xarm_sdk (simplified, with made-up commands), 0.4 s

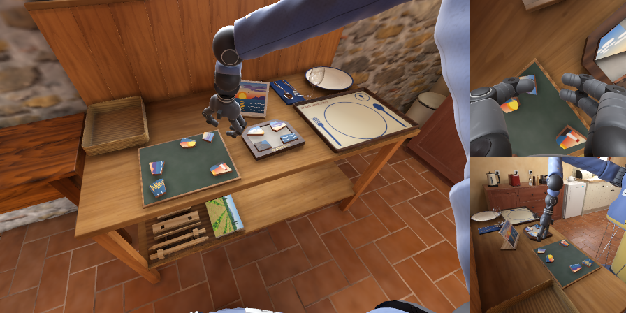R 784 4 68, 27 9 -96, -42 -88 -20, 43, tips 0 -34 159, 15 32 160, -15 32 160. Camera 135 -9 627, 66 -3 -75, -5 -100 0
arm.set_servo_cartesian([784.0, 4.3, 68.2, -168.0, -11.7, -28.0])
arm.set_gripper_position(241)
arm.move_thumb(0.0, -33.6, 158.9)
arm.move_index(15.2, 32.1, 160.1)
arm.move_middle(-15.2, 32.1, 160.2)

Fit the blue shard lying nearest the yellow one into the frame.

arm.set_servo_cartesian([790.8, 65.0, 47.6, -179.1, -0.7, -16.9])
arm.set_gripper_position(242)
arm.move_thumb(0.0, -34.2, 158.9)
arm.move_index(15.2, 31.8, 160.0)
arm.move_middle(-15.2, 31.7, 160.0)
